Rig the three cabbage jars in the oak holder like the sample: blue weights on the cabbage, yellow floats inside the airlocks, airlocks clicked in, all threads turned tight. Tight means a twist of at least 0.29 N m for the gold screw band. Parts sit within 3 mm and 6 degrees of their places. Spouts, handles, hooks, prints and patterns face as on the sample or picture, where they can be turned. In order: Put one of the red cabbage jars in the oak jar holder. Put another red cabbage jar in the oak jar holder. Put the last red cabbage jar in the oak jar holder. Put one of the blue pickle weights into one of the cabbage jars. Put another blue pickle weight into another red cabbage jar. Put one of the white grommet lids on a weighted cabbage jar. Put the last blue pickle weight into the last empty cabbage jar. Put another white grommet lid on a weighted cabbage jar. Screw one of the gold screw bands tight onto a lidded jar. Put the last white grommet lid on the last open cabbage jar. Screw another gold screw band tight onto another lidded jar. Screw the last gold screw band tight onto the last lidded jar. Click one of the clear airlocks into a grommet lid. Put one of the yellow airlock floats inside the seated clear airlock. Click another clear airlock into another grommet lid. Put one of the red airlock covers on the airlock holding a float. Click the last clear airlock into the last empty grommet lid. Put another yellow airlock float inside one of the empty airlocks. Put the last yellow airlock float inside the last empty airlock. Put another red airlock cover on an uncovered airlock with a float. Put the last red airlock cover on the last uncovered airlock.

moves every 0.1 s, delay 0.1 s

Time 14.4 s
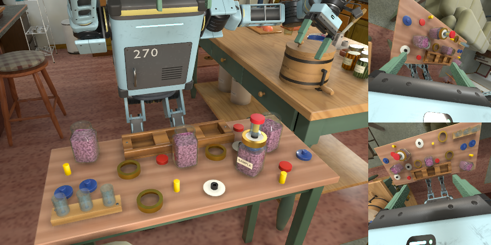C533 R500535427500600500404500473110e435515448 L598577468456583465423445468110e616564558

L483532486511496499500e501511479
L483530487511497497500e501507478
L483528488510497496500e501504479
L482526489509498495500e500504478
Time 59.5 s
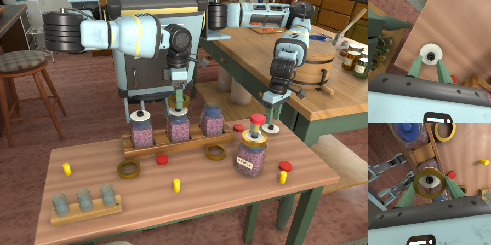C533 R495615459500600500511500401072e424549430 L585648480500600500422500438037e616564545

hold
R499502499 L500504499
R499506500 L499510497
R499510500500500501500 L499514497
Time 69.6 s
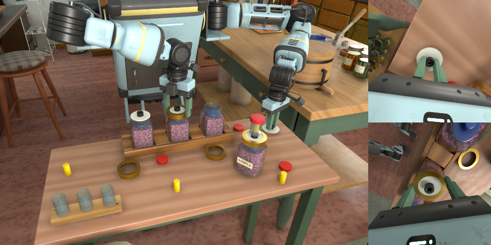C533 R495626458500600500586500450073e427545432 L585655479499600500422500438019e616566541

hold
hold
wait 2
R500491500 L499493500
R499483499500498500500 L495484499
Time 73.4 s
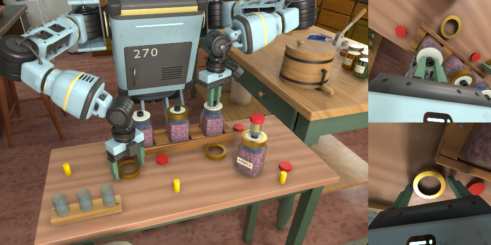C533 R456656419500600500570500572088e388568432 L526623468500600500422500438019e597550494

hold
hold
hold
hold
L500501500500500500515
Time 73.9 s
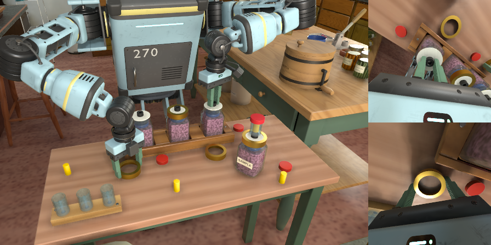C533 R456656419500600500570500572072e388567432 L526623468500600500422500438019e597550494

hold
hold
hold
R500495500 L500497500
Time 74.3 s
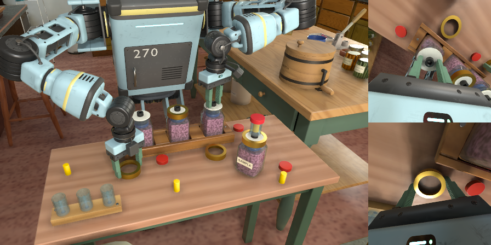C533 R456656419500600500570500572072e388567432 L526623468500600500422500438034e597550494

R500487500 L500492500
R500473500500495500500 L500485500
R500459501500486500500e493475502 L500480499e501487505
R501450504500478501500 L501479492499500500540e499487503
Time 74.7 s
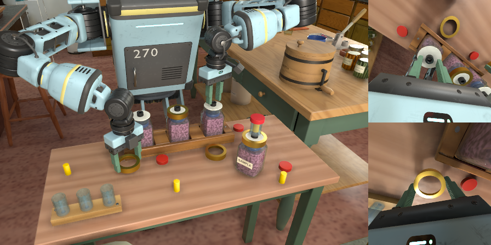C533 R456650419500600500567500574072e387564432 L526620468500600500422500438034e597548495

R502447508500471501500 L502483482500500500540e497491499
R503451513500465500500 L503492473500500500540e495498494
R504455519501459500500 L503502467500500500532e493503490
R506462524501457501500 L503512467
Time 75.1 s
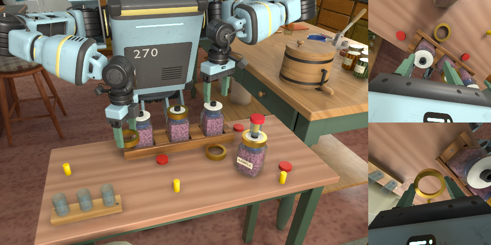C533 R457626424500600500523500597072e383552434 L527613459500600500422500438078e596544494

R507472528500456501500 L503522470
R508483531500455500500 L503532475
R508490530500456500500 L502535480
R507496530500456500500e509497498 L501538486e494519490
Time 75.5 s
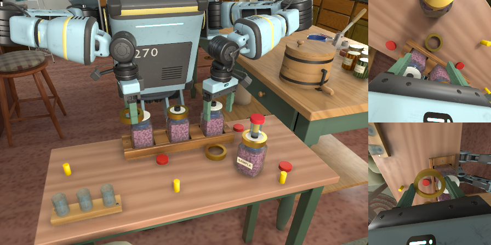C533 R460614436500600500457501590072e384546435 L528624446500600500422500438089e592550489

R507501528501456500500e510498497 L501539490e495518492
R505503523501456501500 L501538493e494519492
R504504518500456500500 L500537496e495519494
R503504512500463500500 L500530498
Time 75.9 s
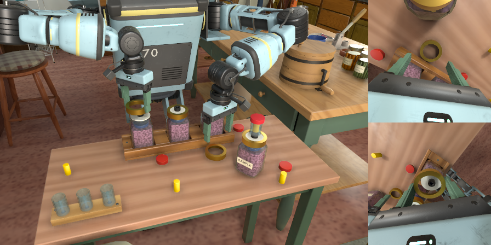C533 R463615447500600500410500543072e388546434 L528641442500600500422500438089e589559484

R502502506500473500500 L500521499
R501501502500484500500 L500511500
hold
R499500500500499500500
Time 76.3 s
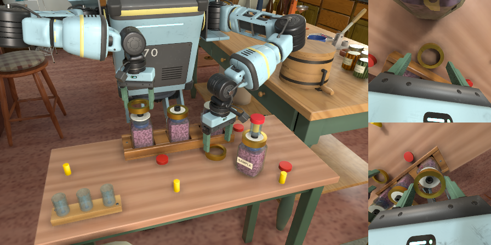C533 R463615450500600500400500509072e389547433 L528648442500600500422499438089e588564483

hold
R500500500 L500500500
R501502500 L500502500
R501506500 L499505499
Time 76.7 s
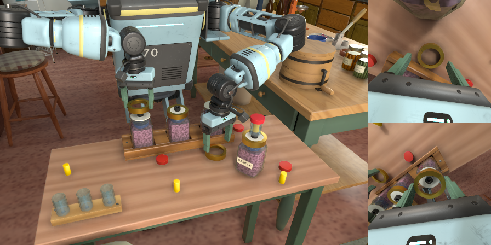C533 R463616450500600500400500509072e389547433 L528648442500600499422499438089e588564483

R500510500 L499511499501500499500
R500512500 L499517499
R501512500 L498518500
R501510501 L499513499
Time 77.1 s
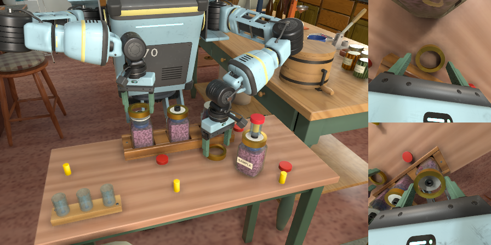C533 R463620450500600500400500509072e390549432 L528654442501600501422501438089e586567482

R500509500 L500507500500500501472
R499509500
R499506500
R500503500 L500500500
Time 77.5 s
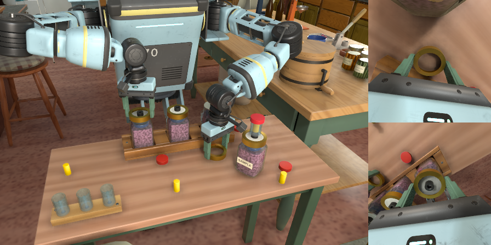C533 R463624450500600500400500509072e390552432 L528657441500600501422500438072e586570482

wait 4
R500500500
hold
hold
hold
R500501500499521500504
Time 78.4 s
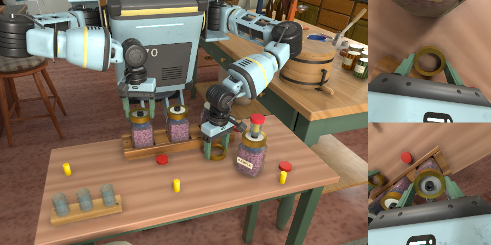C533 R463624449500600500400500509072e390552432 L528657441500600501422500438072e586570482

R500501501499543500500
R500501501500550499500e499500500
R500502500500552499500
R500501500500551499500e502499501
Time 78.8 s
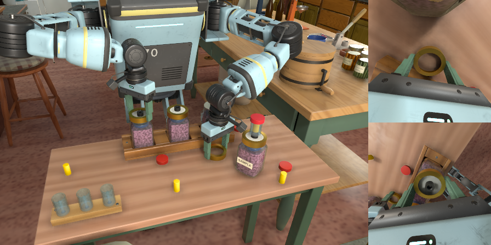C533 R463624450500600500424500565072e390553432 L528657441500600501422500438072e586570482

R500501500500551499500
R501501500500551499500
R501501500500551499500e501499500
R501501500500551499500
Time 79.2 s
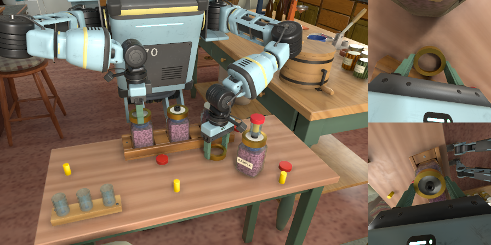C533 R463624450500600500481500598072e390553432 L528657441500600501422500438072e586569482

R501501500500551499500
R501501500500552499500e500500500
R501501500500551499500
R500501500500551499500
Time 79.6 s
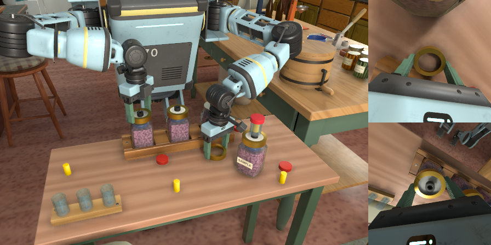C533 R463625450500600500563500577072e391552432 L528657441500600501422500438072e586570482

R500501500500551499500e501499501
R500501499500551499500
R500501499500551499500
R500501500500552499500e499500500
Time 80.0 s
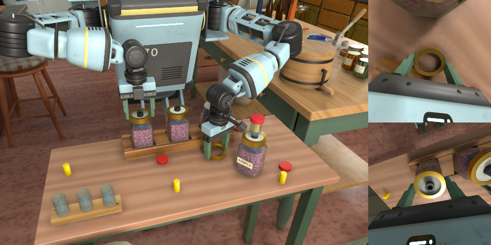C533 R463625450499600500599501511072e391552432 L528657441500600500422500438072e586569482

R500501500500551499500
R500501500500551499500
R500501500500549499500e499501500
R500501500500537499500
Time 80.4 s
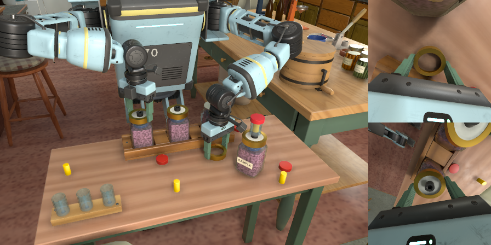C533 R463625450499600500579500438072e391553432 L528657441500600501422500438072e586570482

R500501500500523499511
R500500500500512499500
hold
R500500500
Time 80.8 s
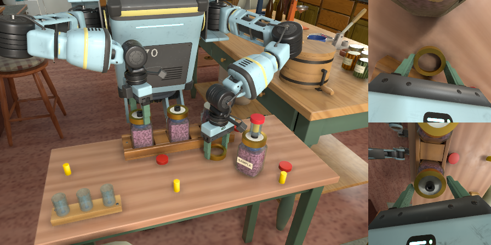C533 R463625450500600500556500417083e391553432 L528657441500600500422500438072e586570482

R500500500500496500500
R500500500500477500500e502497501
R500500500499456500500
R500500500499447500500
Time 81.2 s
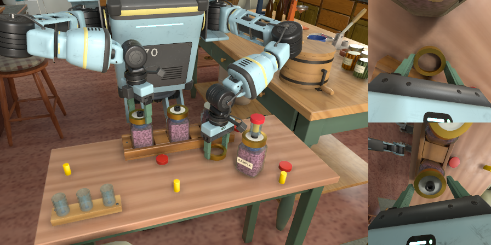C533 R463625449500600500574500433083e391552432 L528656441500600500422500438072e586569482

R500501501500446501500
R500500500500446501500e502497500
R500500500500445500500
R500500500500445500500
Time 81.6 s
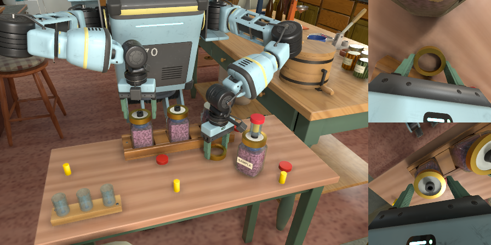C533 R463625450500600500600500510083e391552432 L528657441500600500422500438072e586569482

R500500500499446500500
R500500500499445500500e501499500
R500500500500446501500
R500500500500445501500
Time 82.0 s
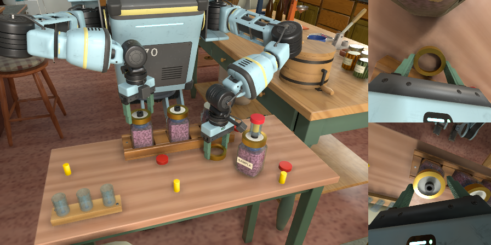C533 R463625450500600500560500580083e391553432 L527657441500600501422500438072e586569482

R500500499500446500500e499500500
R500500500500446500500
R500500500500445500500
R500499500500447500500e500498501
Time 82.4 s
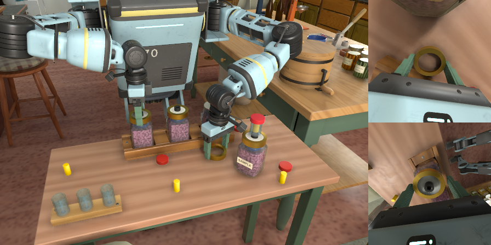C533 R463625450500600500482500598083e391553432 L528657442500600501422500438072e586570482

R500500500499450500500
R500500500499452500500
R500501500500451501500
R500500500500451501500e502497500
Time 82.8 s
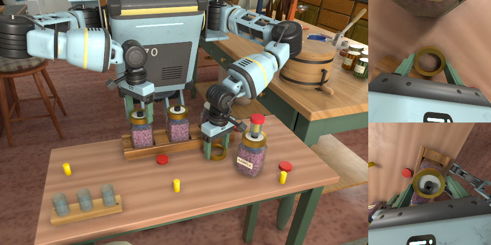C533 R463625450500600500419500558083e390553432 L528657442500600501422500438072e586569482

R500500500500452500500
R500500500500452500500
R500500500500455500500
R500500500500472500500
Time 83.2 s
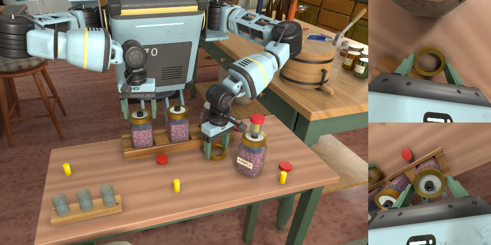C533 R463625450500600500401500489083e390553432 L528657441500600500422500438072e586569482

hold
hold
R500500500499500500482
hold
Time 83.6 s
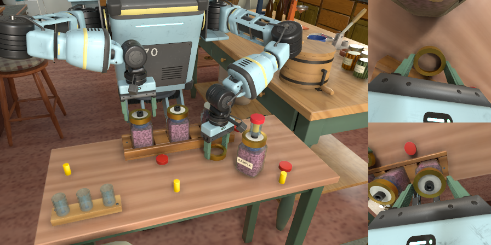C533 R463625450500600500404500473083e390553432 L528657441500600501422500438072e586569482

hold
hold
hold
hold
R501500500501523500504e503496500
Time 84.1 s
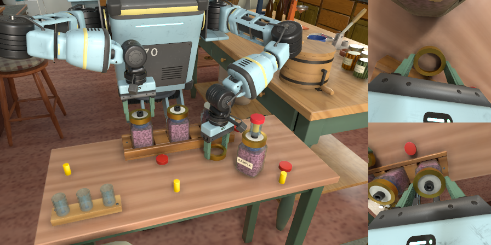C533 R463625450500600499404500473072e390553432 L528657441500600500422500438072e586569482

R501500500501546500500
R500500500501553500500
R499500500501554500500
R499500500500554500500e500499500
